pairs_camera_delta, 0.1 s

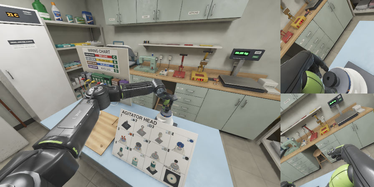R 504 74 214, -60 -5 80, 77 -30 56, 96, tips 15 -12 123, 21 106 124, 4 106 125, -13 107 122, -28 104 102. L 186 100 646, 1 85 53, -80 33 -51, 27, tips 15 -17 125, 15 -76 125, 7 -44 74, -10 -40 66, -21 -39 60. Base. Camera 646, 0 -85 -53

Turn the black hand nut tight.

R: position x=+0 y=-1 z=+0 | L: position x=+0 y=+0 z=+0 rotation rx=-0.6 ry=-18.8 rz=-11.5 grip=-1 thumb thumb_x=+0 thumb_y=+0 thumb_z=+0 index index_x=+0 index_y=+0 index_z=+0 middle middle_x=+0 middle_y=+0 middle_z=-1 ring ring_x=+0 ring_y=+0 ring_z=+0 little little_x=+0 little_y=+0 little_z=+0 | base forward=+0 left=+0 turn_left=+0.0
